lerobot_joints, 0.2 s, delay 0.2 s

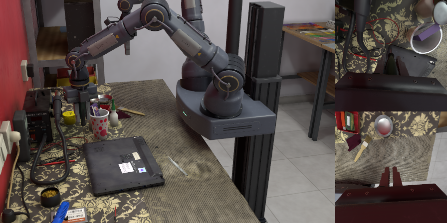R joints 0 3 -23 111 -20 60 -13, 341 -378 233, 0 0 -100, 0 -100 0, 8. L joints -20 55 -12 71 -11 59 -55, 577 89 129, 0 0 -100, -96 -28 0, 26. Torso joints 498. Base. Camera 588 1452 747, -22 -89 -41, -97 23 1
{"right_j1.pos": -0.3, "right_j2.pos": 2.8, "right_j3.pos": -22.7, "right_j4.pos": 111.5, "right_j5.pos": -20.1, "right_j6.pos": 59.6, "right_j7.pos": -13.3, "right_grip.pos": 7, "left_j1.pos": -20.4, "left_j2.pos": 55.2, "left_j3.pos": -12.4, "left_j4.pos": 71.1, "left_j5.pos": -10.8, "left_j6.pos": 59.2, "left_j7.pos": -55.2, "left_grip.pos": 24, "t1.pos": 497.8, "forward.pos": 0.0, "left.pos": 0.0, "turn_left.pos": 0.0}

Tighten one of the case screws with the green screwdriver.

{"right_j1.pos": -0.3, "right_j2.pos": 2.8, "right_j3.pos": -22.7, "right_j4.pos": 111.5, "right_j5.pos": -20.1, "right_j6.pos": 59.6, "right_j7.pos": -13.4, "right_grip.pos": 8, "left_j1.pos": -26.3, "left_j2.pos": 56.9, "left_j3.pos": -23.5, "left_j4.pos": 70.8, "left_j5.pos": -0.1, "left_j6.pos": 58.9, "left_j7.pos": -10.1, "left_grip.pos": 0, "t1.pos": 497.7, "forward.pos": -0.1, "left.pos": 0.0, "turn_left.pos": 0.0}
